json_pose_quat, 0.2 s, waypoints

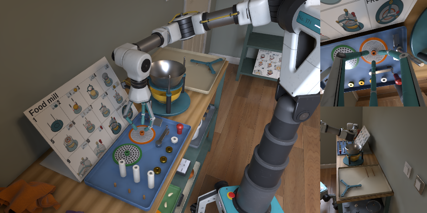R 553 -112 52, 0 0 -100, -96 -26 0, 34, tips 0 -23 199, 20 12 199, -20 11 199. Base. Camera 574 624 717, -11 -79 -61, -99 13 1
{"arm": {"position": [0.553, -0.112, 0.052], "rotation": [0.000, 0.795, -0.607, 0.000], "gripper": 0.034, "thumb": [0.000, -0.023, 0.199], "index": [0.020, 0.012, 0.199], "middle": [-0.020, 0.011, 0.199]}, "base": [0.000, 0.000, 0.000]}

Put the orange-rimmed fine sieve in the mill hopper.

{"arm": {"position": [0.552, -0.112, 0.025], "rotation": [0.000, 0.795, -0.606, 0.000], "index": [0.020, 0.012, 0.200], "middle": [-0.020, 0.012, 0.199]}}
